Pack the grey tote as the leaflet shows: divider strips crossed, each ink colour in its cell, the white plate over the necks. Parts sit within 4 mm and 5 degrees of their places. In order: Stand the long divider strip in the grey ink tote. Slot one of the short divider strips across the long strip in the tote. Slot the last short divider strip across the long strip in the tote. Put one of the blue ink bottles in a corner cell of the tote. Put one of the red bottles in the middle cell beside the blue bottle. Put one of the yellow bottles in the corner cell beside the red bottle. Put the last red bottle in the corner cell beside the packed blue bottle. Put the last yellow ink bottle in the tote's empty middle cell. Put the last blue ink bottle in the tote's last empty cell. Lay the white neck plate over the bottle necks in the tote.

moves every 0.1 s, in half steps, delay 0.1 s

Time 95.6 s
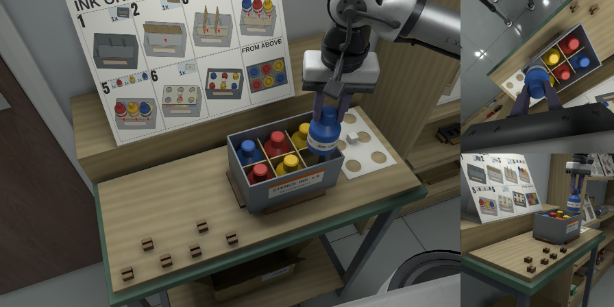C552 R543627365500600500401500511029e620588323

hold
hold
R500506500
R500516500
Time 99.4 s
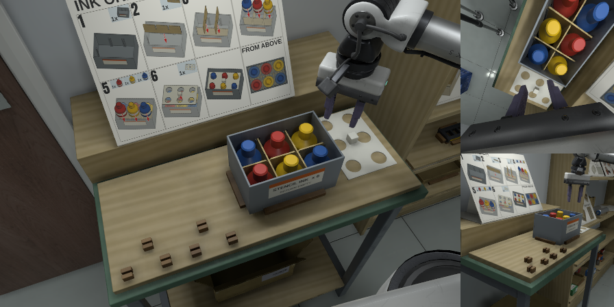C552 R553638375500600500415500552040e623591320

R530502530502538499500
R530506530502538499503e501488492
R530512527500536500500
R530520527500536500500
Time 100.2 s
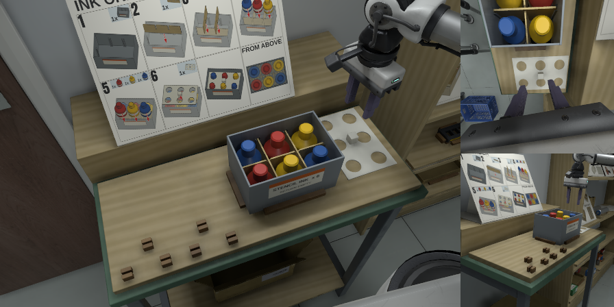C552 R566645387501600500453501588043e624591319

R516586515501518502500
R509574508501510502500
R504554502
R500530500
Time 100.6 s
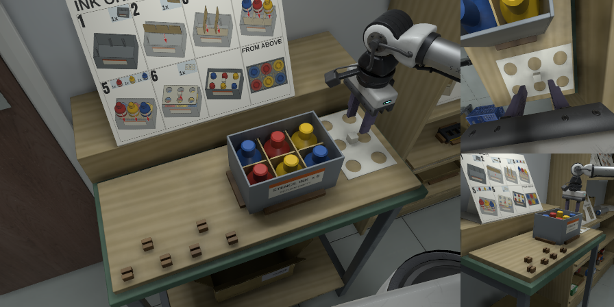C552 R569661391500600500467500594043e626598320

R500512500
hold
R500500500
R500500500500502500500
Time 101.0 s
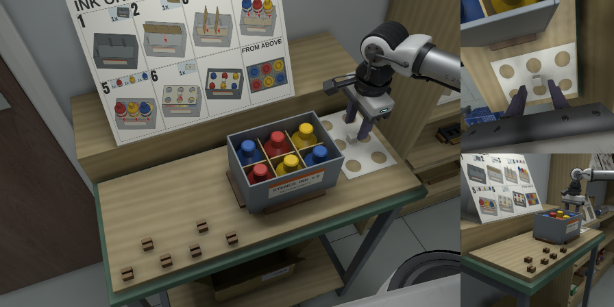C552 R569665391500600500467500594043e626600321

hold
hold
R500508500500500500497
R500518500500500500492
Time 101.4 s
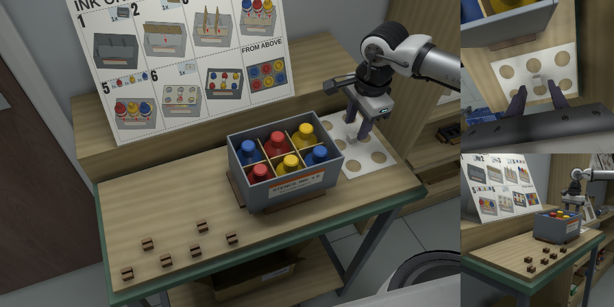C552 R569665391500600500467500595043e626600321

R500534500
R500542500500500500489
R500536500
R500524500
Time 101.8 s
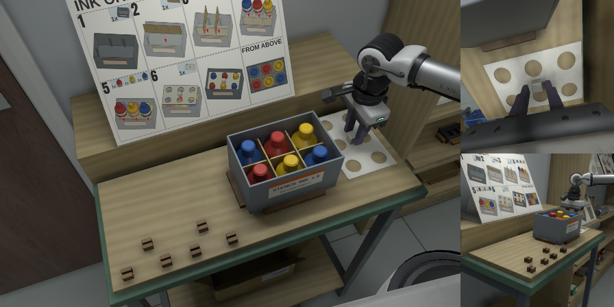C552 R569673391500600500467500595032e626603321

R500512500
hold
hold
R500500500500500500468
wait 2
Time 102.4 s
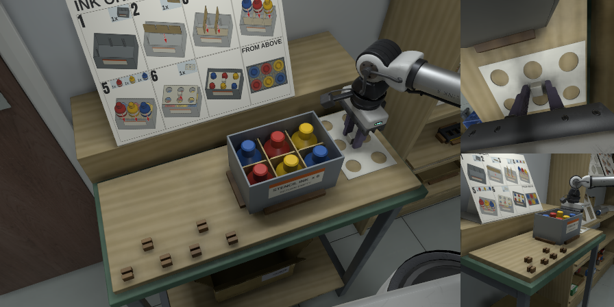C552 R569675391500600500467500595032e626605322

hold
hold
hold
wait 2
R500488500
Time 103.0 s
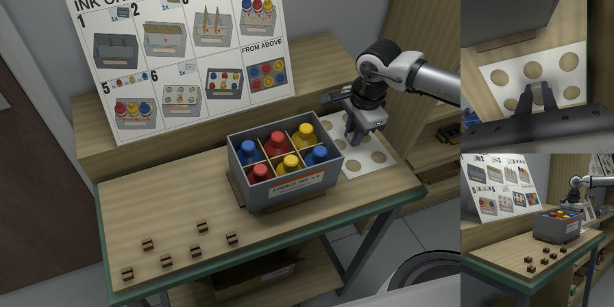C552 R569675391500600500467500595019e626605322

R500470500
R500442500
R499420498
R495402496500494500500
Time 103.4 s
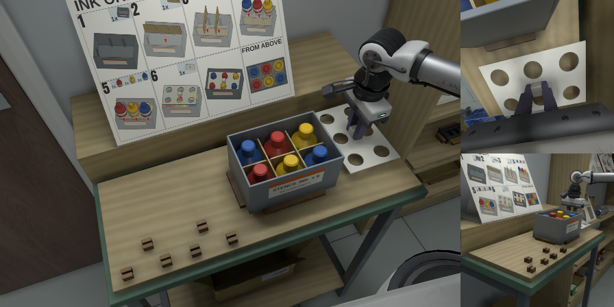C552 R569667391500600500467500595019e626602321

R490398493499488498500
R478414487499478498500
R467438482500468500500
R463460480500462500500
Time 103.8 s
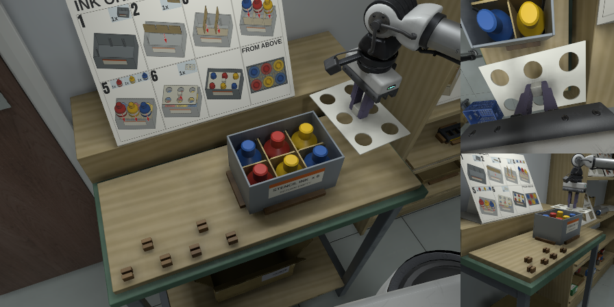C552 R566647389501600500457500590019e624592320

R461472481500460500500
R461482481498460501500
R460488480498462501500
R462494479500462500500
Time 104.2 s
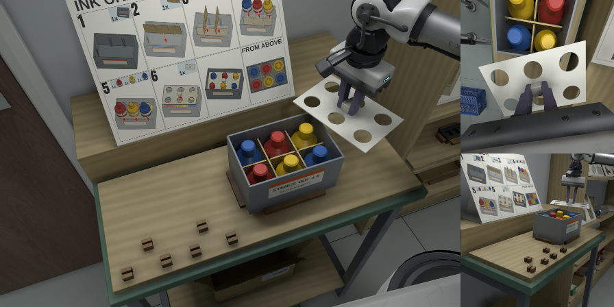C552 R558642385500600500433500574019e622591322

R463496480500462500500
R463498480500460500500
R463500480500462500500
R462500479500462500500
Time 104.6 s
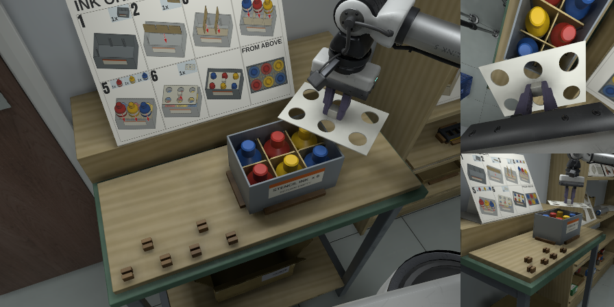C552 R550641381500600500415500552019e620591324

R460500480500462500500
R461500481499460498500
R463500480497460500500
R463500480498462501500
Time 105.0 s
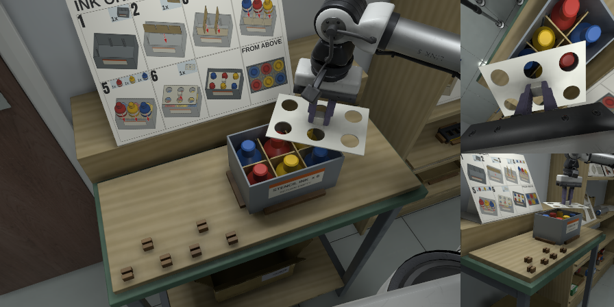C552 R542641376501600500404501526019e618593328

R463500480500462500500
R462502479500462500500
R460502480500462500500
R461504481500460500500
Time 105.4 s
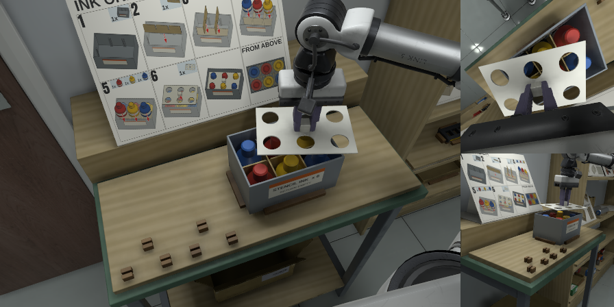C552 R534642372501600500400501499019e614594332

R463506480500462500500
R467512482500466500500
R471514484498472501500
R483512490498482501500
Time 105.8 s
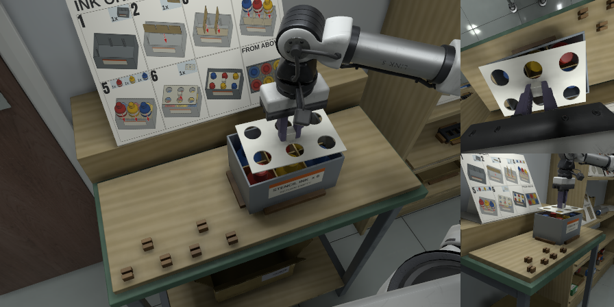C552 R527643369501600500403501475019e610596337

R495508496
hold
hold
hold
R500504500
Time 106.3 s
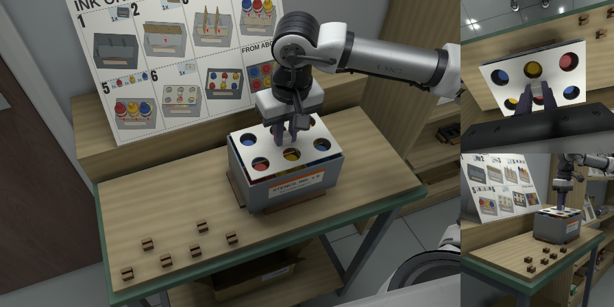C552 R525645368500600500405500468019e609598338

R500510500
R500516500
R498518501
R500518500
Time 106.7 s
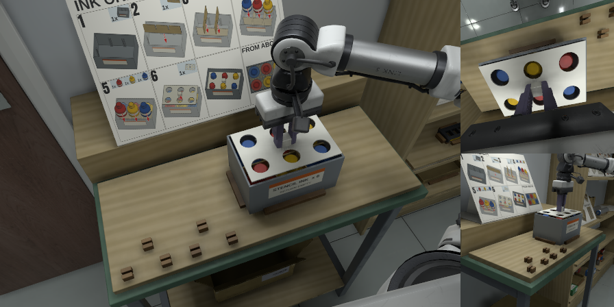C552 R525647368500600500405500468019e609598338

R500520500
R500520500
R500520500
R500520500
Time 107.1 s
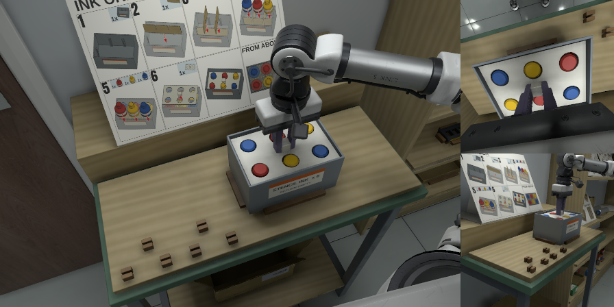C552 R525651368500600500405500468019e610601339

R500520500
R500516500
R500512500
hold
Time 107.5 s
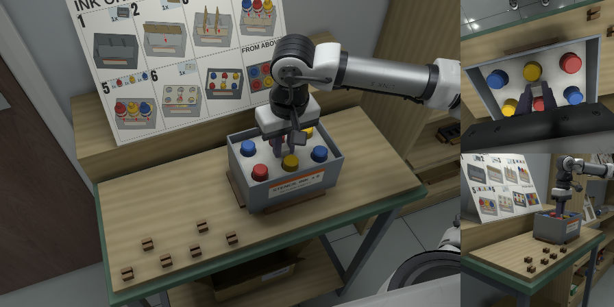C552 R525655368500600500405500468019e610602339

hold
R500502500500500500510
R500502500500500500509
hold
hold
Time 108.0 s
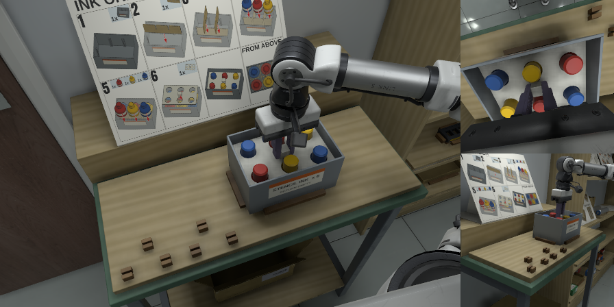C552 R525656368500600500405500468019e610603339

R500502500
hold
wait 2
R500490500
R500474500
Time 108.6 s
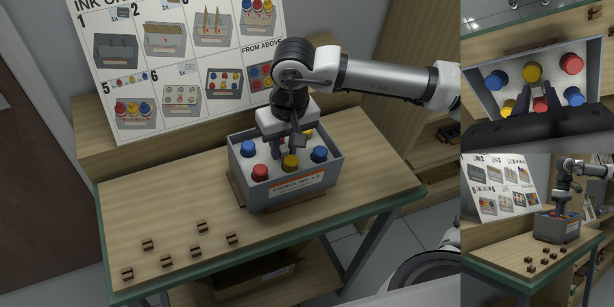C552 R525656368500600500405500468028e610603339

R500450500
R500430497500500500512
R504414485
R512412469500500500540
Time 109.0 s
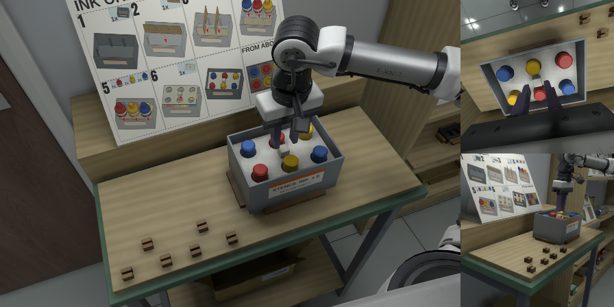C552 R525644367500600500405500468028e610598338

R520430443500500500540e518458467
R527452423499500498540
R530470416499500498540
R528482424500500500540
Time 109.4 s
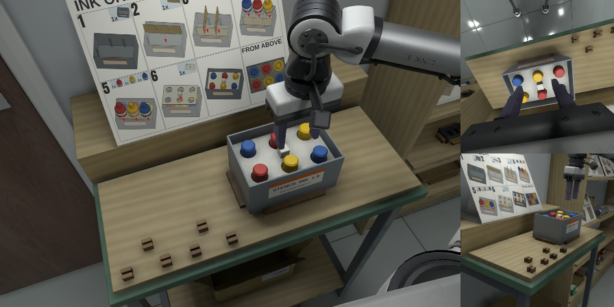C552 R529631355500600500405500468064e613590332

R519490446500500500540
R511496464499500498540
R505498484497500500528
hold
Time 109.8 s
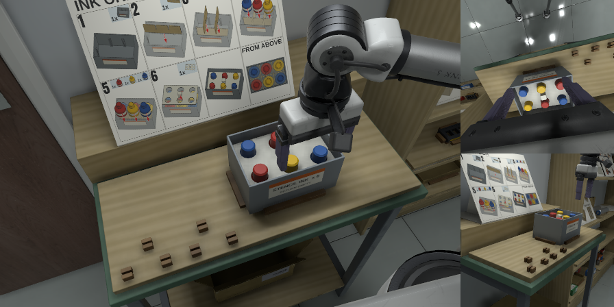C552 R533629344501600501405501468104e618589326

hold
hold
hold
hold
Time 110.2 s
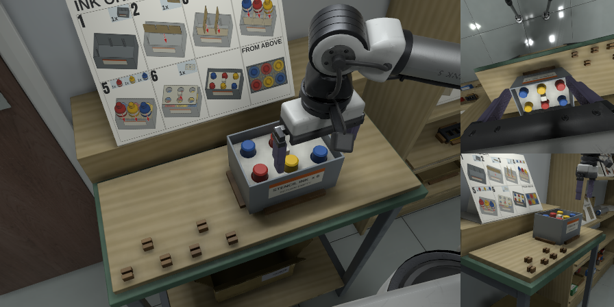C552 R533628344500600500405500468110e619590326

hold
hold
hold
hold
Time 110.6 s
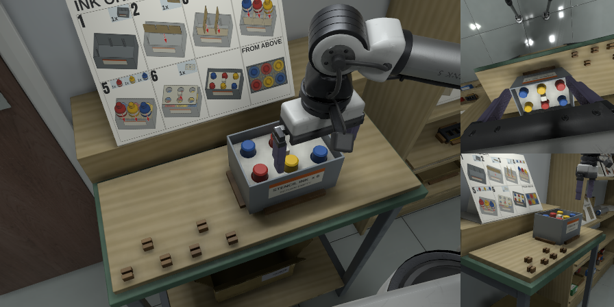C552 R533628344500600500405500468110e619590326

hold
hold
hold
hold
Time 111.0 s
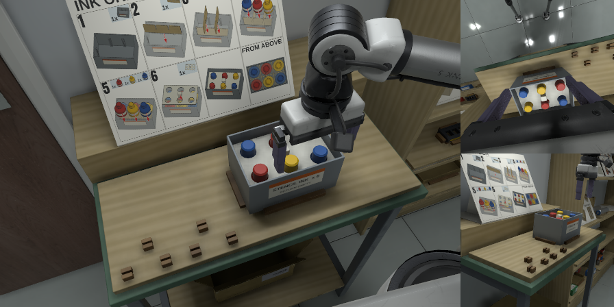C552 R533628344500600500405500468110e619590326

done
